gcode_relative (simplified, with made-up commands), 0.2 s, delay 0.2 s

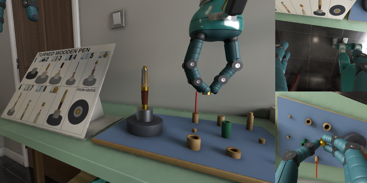R 472 1 921, 0 3 -100, -26 97 3, 4, tips 0 -10 145, 12 10 146, -12 12 147. L 352 390 1058, 0 0 -100, 0 -100 0, 126, tips 0 75 145, 12 -74 147, -12 -74 147. Head 22 7. Camera 177 34 940, 92 37 -12, 37 -93 0

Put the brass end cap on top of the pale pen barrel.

T1 G91 G1 X9.2 Y39.4 Z26.0 A0.1 B-0.3 C-8.1 S0.0
